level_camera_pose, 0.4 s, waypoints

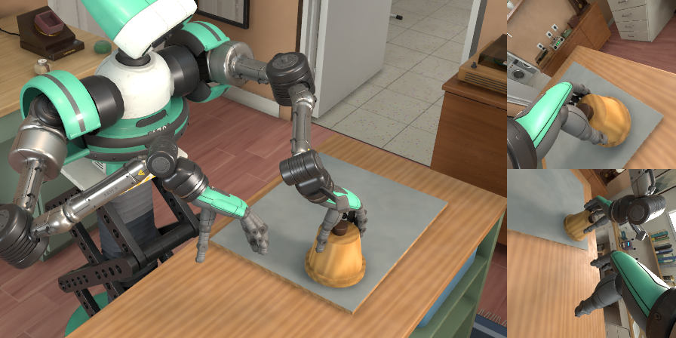R -19 838 994, 11 94 -33, 96 -1 29, 93, tips 15 -8 124, 21 98 127, 4 102 125, -12 102 122, -27 100 104. L 201 905 1121, -1 100 -1, -84 -1 -55, 83, tips 16 4 125, 21 -94 126, 4 -95 125, -12 -90 122, -28 -91 108. Base. Camera 1877, 2 55 83, 100 -3 0
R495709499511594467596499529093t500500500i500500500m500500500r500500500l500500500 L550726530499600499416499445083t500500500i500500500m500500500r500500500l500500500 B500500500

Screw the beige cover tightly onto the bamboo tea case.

R495709499511594467596499529094i500504499l500501500 L550728530499600499403499475069t500464500i499523500m501513499r500505500
